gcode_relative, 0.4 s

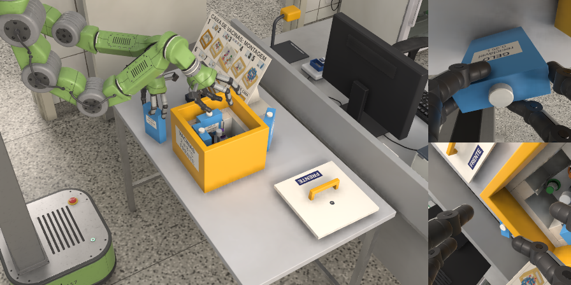R 577 -463 324, 53 -28 -80, -52 64 -57, 69, tips 18 -31 146, 18 54 146, -18 20 147, -18 -53 147. L 457 -181 136, -12 -2 -99, -7 -100 3, 48, tips 19 48 146, 18 -16 145, -18 -46 146, -18 14 145. Base. Camera -122 -1559 1355, 38 62 -68, 86 -51 1

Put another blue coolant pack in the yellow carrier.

T1 G91 G1 X0.0 Y0.0 Z0.0 A0.0 B0.0 C0.0 S69.4
T2 G91 G1 X-0.1 Y-0.2 Z4.2 A0.0 B0.0 C0.0 S32.6
T2 M100 (index) 0.0 -1.0 0.8
T2 M100 (middle) 0.0 -0.8 0.9
